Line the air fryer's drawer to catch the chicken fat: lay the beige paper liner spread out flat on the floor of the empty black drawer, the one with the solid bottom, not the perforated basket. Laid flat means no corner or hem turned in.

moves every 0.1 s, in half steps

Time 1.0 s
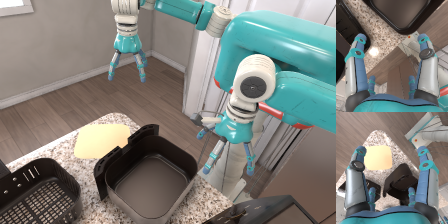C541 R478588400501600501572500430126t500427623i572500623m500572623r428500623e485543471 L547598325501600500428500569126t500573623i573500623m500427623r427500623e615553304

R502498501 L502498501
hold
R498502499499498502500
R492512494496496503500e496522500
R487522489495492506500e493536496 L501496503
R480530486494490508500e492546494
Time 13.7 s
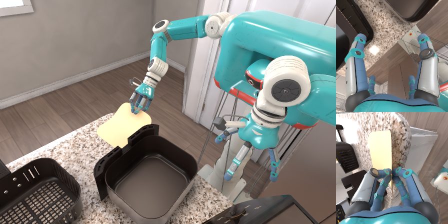C541 R481645413462575446588547502005t500490622i508500622m500509622r491500622e506592513 L557595320501600500428500569126t500573623i573500623m500427623r427500623e625552298

R475444465513500491500
R471440459513500491500
R473444460511500492500
R476450464508500493500 L501496503
R476454466507500495500
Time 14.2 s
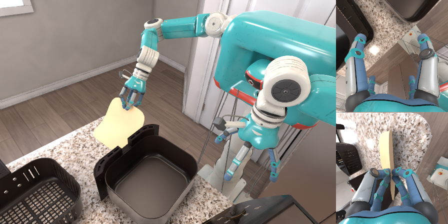C541 R475633404467582454591540506005t500490622i508500622m500509622r491500622e495587500 L557595320501600500428500569126t500573623i573500623m500427623r427500623e625552298

R475456465506500496500
R471454459506500496500
R469450454504500495500
R467450453504502495500
R466446455506502496500
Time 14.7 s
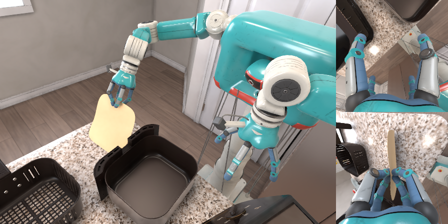C541 R466620392471587459593535508005t500490622i508500622m500509622r491500622e489585485 L557595320501600500428500569126t500573623i573500623m500427623r427500623e625552298

R469426463504500497500
R474404472
R477392475500500500500
R478392476503500499500
R479392474503502499500
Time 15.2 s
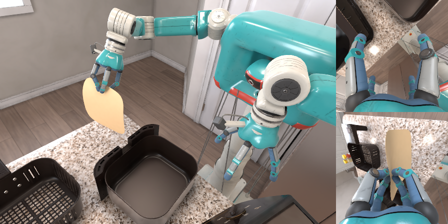C541 R458596383472588462594533509005t500490622i508500622m500509622r491500622e484574471 L557595320501600500428500569126t500573623i573500623m500427623r427500623e625552298

R481394471503502499500
R495404460505502498500
R512418444
R536446426503500499500
R556476418505502498500
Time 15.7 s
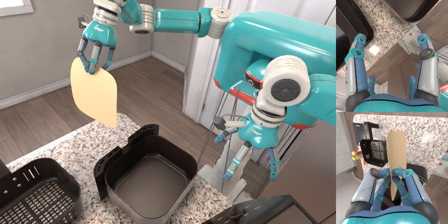C541 R459573369473590465594532509005t500490622i508500622m500509622r490500622e484561451 L557595320501600500428500569126t500573623i573500623m500427623r427500623e625552298

R565492414505502498500
R567496413503502499500
R570498412503502499500
R569496414504500497500
R569496414504500497500
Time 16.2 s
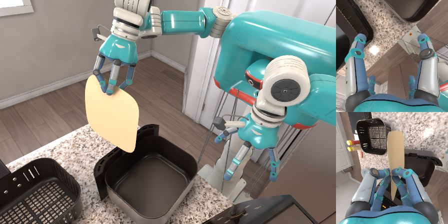C541 R475573348474592469595530509005t500490622i508500622m500509622r490500622e492556427 L557595320501600500428500569126t500573623i573500623m500427623r427500623e625552298

R569498414503500499500
R568498415502500501500
R566500419
R554510435500500500500
R536516458
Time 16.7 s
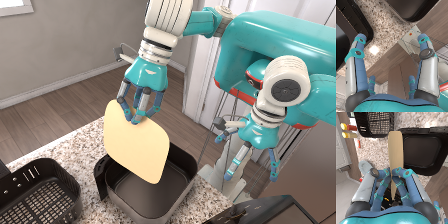C541 R493574324474592472595529510005t500490622i508500622m500509622r490500622e508551407 L557595320501600500428500569126t500573623i573500623m500427623r427500623e625552298

R517512479
hold
hold
R501496503501500498500
hold
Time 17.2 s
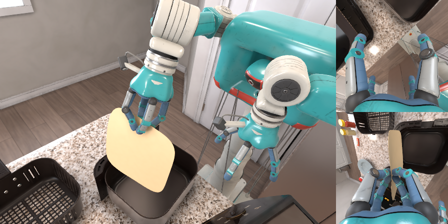C541 R495576321475593472595529510005t500490622i508500622m500509622r490500622e511551405 L557595320501600500428500569126t500573623i573500623m500427623r427500623e625552298

hold
hold
hold
R504496502
hold
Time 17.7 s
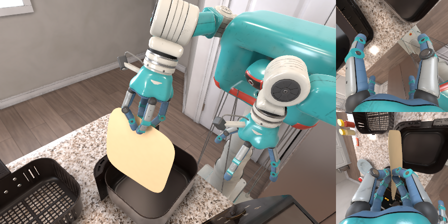C541 R495576321475593472595529510005t500490622i508500622m500509622r490500622e511551405 L557595320501600500428500569126t500573623i573500623m500427623r427500623e625552298

hold
hold
hold
hold
hold
R504518511502500496500
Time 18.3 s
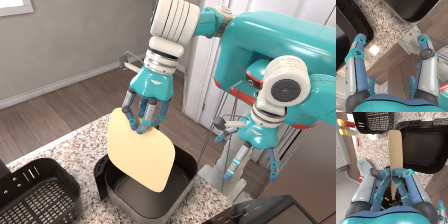C541 R496576321475593472595528510005t500490622i508500622m500509622r490500622e511551405 L557595320501600500428500569126t500573623i573500623m500427623r427500623e625552298

R505544518504500491500
R502570519510500485500
R501586516511500481500
R505596509509500487500
R503594504503500495500
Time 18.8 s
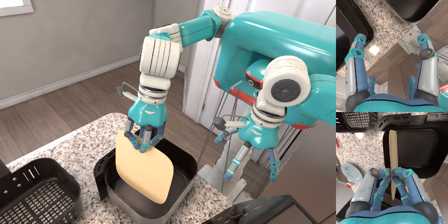C541 R496598325487597479598516511005t500490622i508500622m500509622r490500622e508562407 L557595320501600501428500569126t500573623i573500623m500427623r427500623e625552298

R501580503e497554505
R503564504
R511542510
R517528524
R532516544
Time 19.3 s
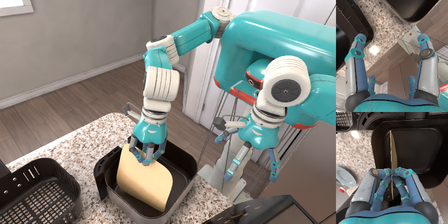C541 R499612328487597479598516512005t500490622i508500622m500509622r490500622e506573410 L557595320501600501428500569126t500573623i573500623m500427623r427500623e625552298

R547510563499500502500
R552510568493500505500
R549512564489502508500
R533508543493500505500
hold
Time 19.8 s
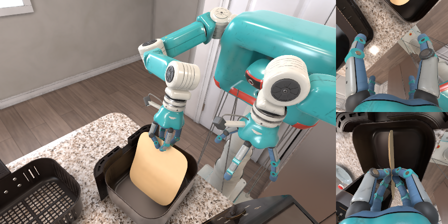C541 R509615342483595474597521510005t500490622i508500622m500509622r490500622e498582423 L557595320501600500428500569126t500573623i573500623m500427623r427500623e625552298

hold
R503496499
hold
R505514504493500505500
R506540505481500515500
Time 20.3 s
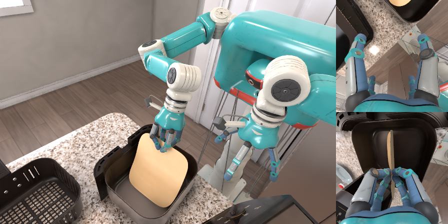C541 R510616342482594472597522510005t500490622i508500622m500509622r490500622e497583424 L557595320501600500428500569126t500573623i573500623m500427623r427500623e625552298

R507562508475500519500
R508570511476500517500
R507566508
R506558505504500497500
R504546502517500488500i498500499r502500499
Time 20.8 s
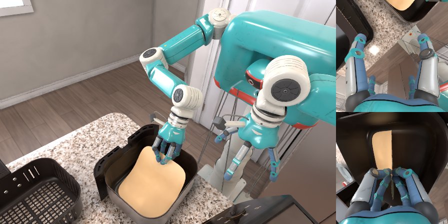C541 R511635344474589462595531507005t500490622i508500622m500509622r491500622e498595432 L557595320501600500428500569126t500573623i573500623m500427623r427500623e625552298

R502534501525500481500t500499500i501500500m500500501r500500499
R503524499530500479500t500491501i511500501m500510501r491500501
R504520495530500479500t500487501i514500501m500513501r487500501
R505520494530500479500t500491501i511500501m500510501r490500502
R505520494528500480500t500491500i511500501m500510501r490500501
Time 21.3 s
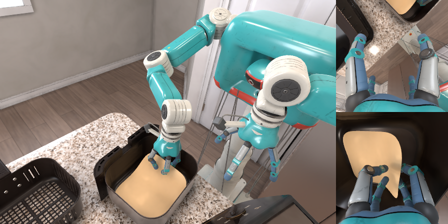C541 R512642343490598485598512512026t500480623i519500623m500519623r481500623e503593423 L557595320501600500428500569126t500573623i573500623m500427623r427500623e625552298

R506520496525500481500m500507500r493500500
R507518499524500483500t500490500i510500500m500510500r490500500
R506516501523500485500t500494500i506500500m500507500r493500500
R505514503520500486500t500488500i512500500m500513500r487500500
R505510504514500489500t500483500i518500500m500519500r482500500
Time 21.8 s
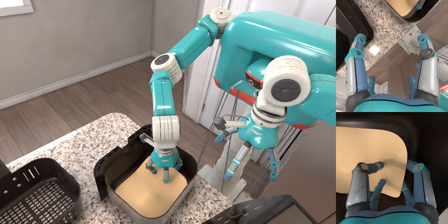C541 R514648343507599508599492513054t500466623i533500624m500533623r467500623e510591412 L557595320501600500428500569126t500573623i573500623m500427623r427500623e625552298

R503504504t500478500i523500500m500523500r477500500
hold
hold
hold
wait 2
R500498500
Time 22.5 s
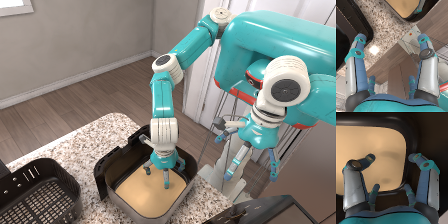C541 R514649344508599510599491512093t500447623i553500624m500553623r447500623e512590411 L557595320501600500428500569126t500573623i573500623m500427623r427500623e625552298

hold
hold
R499498497499500502500
R490504480493500505500
R483510463487500509500
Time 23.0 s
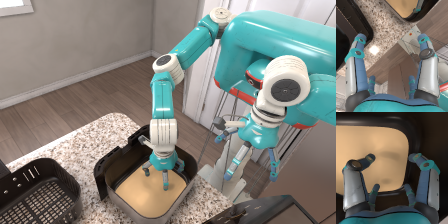C541 R512649341506600508599493513093t500447623i553500623m500553623r447500623e513590410 L557595320501600500428500569126t500573623i573500623m500427623r427500623e625552298

R482514464486500511500
R486514473489500508500
R493508488495500506500
hold
R502498501
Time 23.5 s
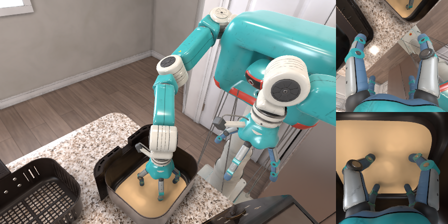C541 R509652335500600500599500513093t500447623i553500623m500553623r447500623e516589407 L557595320501600500428500569126t500573623i573500623m500427623r427500623e625552298

hold
Rt500499500i501500500m500501500r499500500
R502500501
R502504501
R502508501
R501508503
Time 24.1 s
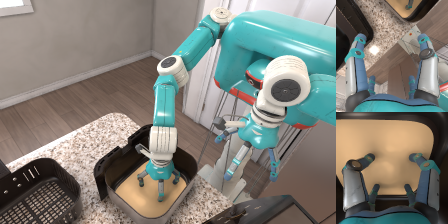C541 R509653335499600500599500513095t500446623i554500623m500554623r446500623e516590407 L557595320501600500428500569126t500573623i573500623m500427623r427500623e625552298

R501508503
Rm500501500
R505508507500498500500i501500500r499500500
R507508512
R508508515500498500500
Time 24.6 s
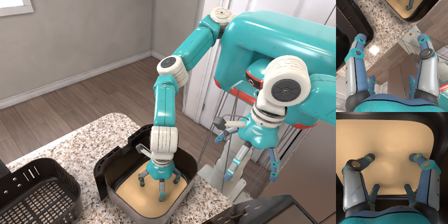C541 R510654336500600500599500514095t500446623i554500623m500554623r446500623e516590407 L557595320501600500428500569126t500573623i573500623m500427623r427500623e625552298

R508506515500496500500r499500500
R505506512
hold
Rm500502500
Ri502500500
R502504505i501500500m500501500
R501488503
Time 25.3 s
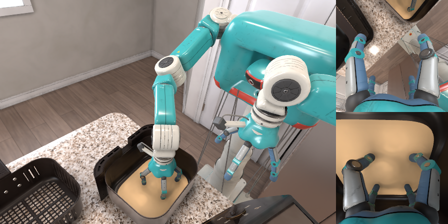C541 R511654337500600500599500516095t500446623i554500623m500554623r446500623e514591409 L557595320501600500428500569126t500573623i573500623m500427623r427500623e625552298

R497466501
R495432497i500500501m500499500r501500500
R493412496i499500500m500499500r501500500
R492404494
R492402494
